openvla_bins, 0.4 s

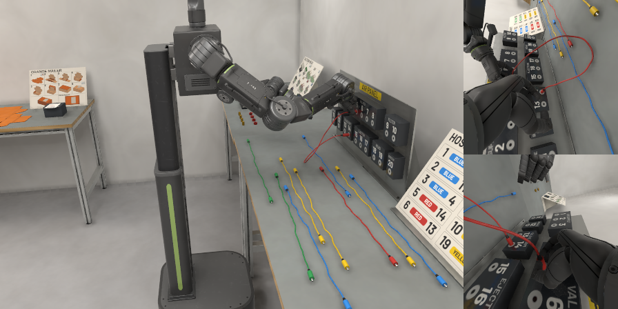R 485 -166 1596, 61 69 40, -9 -43 90, 3, tips 15 28 90, 15 48 92, 5 38 53, -9 37 47, -19 36 42. L 332 -159 1739, 60 59 54, -52 -23 82, 13, tips 14 -21 91, 14 -57 92, 5 -36 62, -8 -34 56, -17 -32 51. Base. Camera 687, -5 -92 -38

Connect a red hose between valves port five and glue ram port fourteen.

128 128 128 128 128 128 18 126 114 134 125 142 137 128 128 128 128 128 128 128 128 128 128 128 128 128 128 128 42 128 128 128 128 128 128 128 128 128 128 128 128 128 128 128 128 128 128
